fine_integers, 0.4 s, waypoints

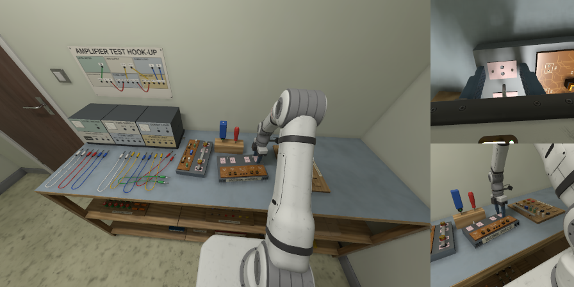R 612 -49 46, 0 0 -100, -99 -15 0, 53. Base. Camera 6 157 717, 73 6 -68, 9 -100 0
61244,-4873,4603,-23777,20500,35,5298,0,0,0

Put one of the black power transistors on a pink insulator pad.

61095,-5182,8730,-23959,20296,63,3227,0,1,-1
